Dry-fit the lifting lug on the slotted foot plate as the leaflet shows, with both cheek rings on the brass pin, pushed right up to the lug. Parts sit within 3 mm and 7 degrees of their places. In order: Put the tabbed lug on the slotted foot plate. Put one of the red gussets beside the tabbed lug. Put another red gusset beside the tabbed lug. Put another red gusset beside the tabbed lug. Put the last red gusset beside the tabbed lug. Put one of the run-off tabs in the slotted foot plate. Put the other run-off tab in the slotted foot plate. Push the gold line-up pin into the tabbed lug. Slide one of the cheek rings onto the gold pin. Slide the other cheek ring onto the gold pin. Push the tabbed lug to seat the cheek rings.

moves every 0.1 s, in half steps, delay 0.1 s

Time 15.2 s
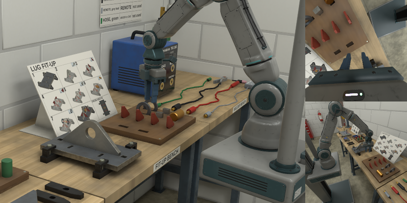C517 R509641715500600500562500421033e558527666

R579506583500448500500
R567530571500456500500
R553558557500464500500
R530570534502480500500
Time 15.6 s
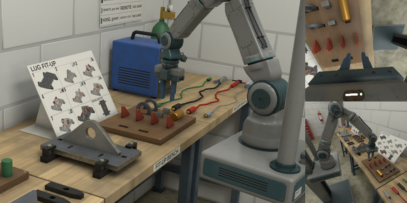C517 R525646732500600500585500448033e565528677

R510566510502494500500e472528528
R500548500
R500530500
R500514500500500500500
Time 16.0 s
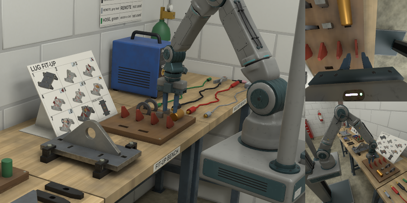C517 R527658735500600500588500453033e561533685

hold
hold
hold
R502514498
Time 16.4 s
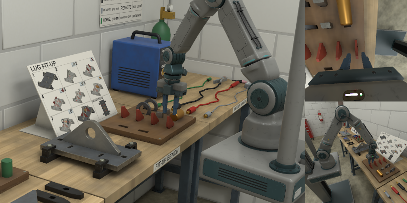C517 R527659735500600500588500453033e560534686

R502532498
R502542498
R502540500
R500530500
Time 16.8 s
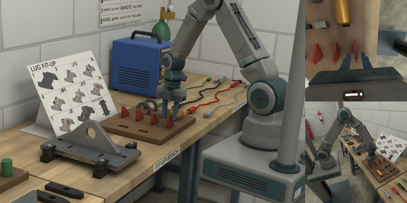C517 R528666734500600500588500453033e558537688

R500520500
hold
hold
R500500500500500498467
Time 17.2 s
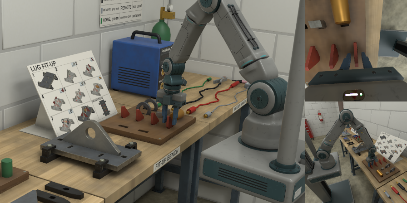C517 R528670734500600500588500453033e556539691

hold
R500500500500500500500
hold
hold
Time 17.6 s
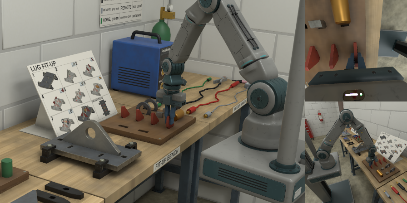C517 R528670734501600500588499453009e556539690

hold
R500482500
R500464500
R500456498
R496454494
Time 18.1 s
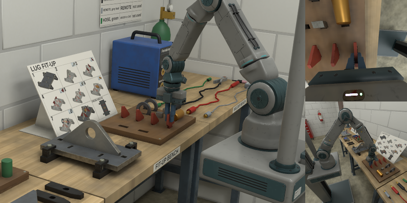C517 R528666734500600500588500453009e557537689

R480448474
R463444446
R447462423
R437484413
